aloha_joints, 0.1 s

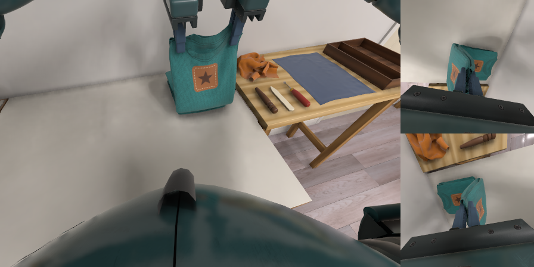R joints 103 30 -78 84 90 -98 -48, 543 -132 1035, 25 6 -97, -95 -19 -26, 7. L joints 107 8 -83 74 90 -101 -13, 518 1 1035, 25 5 -97, 95 19 25, 8. Torso joints 291. Base. Head -6 52. Camera 104 -7 1212, 62 -6 -78, -10 -100 0
[1.875, 0.145, -1.448, 1.300, 1.566, -1.761, -0.227, 0.07, 1.802, 0.528, -1.365, 1.464, 1.565, -1.717, -0.831, 0.06, 0.291, 0.000, 0.000, 0.000, -0.098, 0.901]

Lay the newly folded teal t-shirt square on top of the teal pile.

[1.864, 0.129, -1.456, 1.224, 1.544, -1.746, -0.288, 0.07, 1.795, 0.482, -1.372, 1.371, 1.544, -1.705, -0.881, 0.04, 0.291, 0.000, 0.000, 0.000, -0.097, 0.900]
